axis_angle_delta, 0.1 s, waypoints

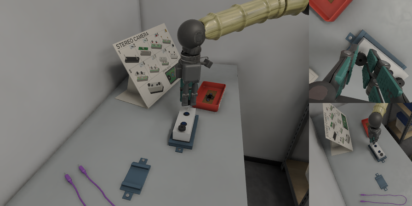R 801 -183 103, 1 0 -100, -53 85 -1, 20. Camera 610 433 498, 40 -74 -54, -89 -45 -5

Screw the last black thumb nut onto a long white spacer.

position: -0.2 -0.1 -1.0; rotation: 0.03 0.10 0.99 2.7; gripper: 1.7
